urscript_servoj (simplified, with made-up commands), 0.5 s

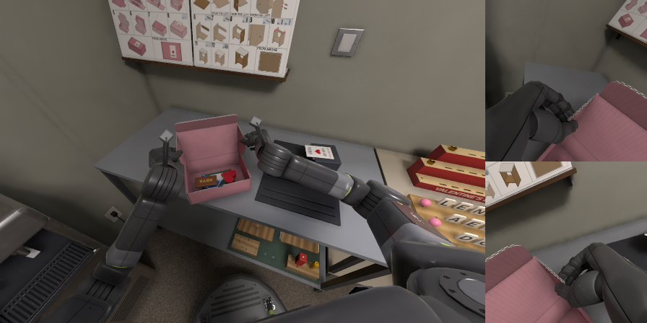R joints 50 39 -56 120 4 -80 132, 555 -127 992, 65 54 -54, 64 -76 1, 3, tips 19 37 124, 22 58 127, 4 53 124, -12 52 120, -28 50 109. L joints 30 15 -35 122 -19 -93 112, 532 117 991, 73 -40 -55, -48 -87 -1, 3, tips 20 -39 124, 23 -59 126, 5 -55 126, -12 -50 120, -28 -51 109. Torso joints 291. Base. Head -12 44. Camera 91 -18 1381, 67 -15 -73, -21 -98 1
right: servoj([0.8647, 0.6788, -0.9726, 2.0947, 0.0757, -1.3919, 2.3078])
right: rq_move(246)
right: set_thumb([0.019, 0.037, 0.124])
right: set_index([0.022, 0.058, 0.127])
right: set_middle([0.004, 0.053, 0.124])
right: set_ring([-0.012, 0.052, 0.120])
right: set_little([-0.028, 0.050, 0.109])
left: servoj([0.5314, 0.2565, -0.6186, 2.1320, -0.3328, -1.6147, 1.9534])
left: rq_move(248)
left: set_thumb([0.020, -0.039, 0.124])
left: set_index([0.023, -0.059, 0.126])
left: set_middle([0.005, -0.055, 0.126])
left: set_ring([-0.012, -0.050, 0.120])
left: set_little([-0.028, -0.051, 0.109])
set_torso([0.291])
set_base([0.000, 0.000, 0.0000])
set_head([-0.2086, 0.7765])

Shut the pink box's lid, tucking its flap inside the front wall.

right: servoj([0.9285, 1.0306, -0.9717, 2.0075, 0.6092, -0.7724, 1.9194])
right: rq_move(152)
right: set_thumb([0.016, 0.017, 0.124])
right: set_index([0.021, 0.077, 0.126])
right: set_middle([0.004, 0.074, 0.125])
right: set_ring([-0.012, 0.075, 0.121])
right: set_little([-0.028, 0.076, 0.109])
left: servoj([0.4526, 0.6188, -0.3638, 2.2003, 0.3289, -1.2509, 1.6868])
left: rq_move(157)
left: set_thumb([0.016, -0.018, 0.124])
left: set_index([0.022, -0.077, 0.125])
left: set_middle([0.004, -0.073, 0.125])
left: set_ring([-0.012, -0.070, 0.121])
left: set_little([-0.028, -0.074, 0.110])
set_base([0.000, 0.000, -0.0002])
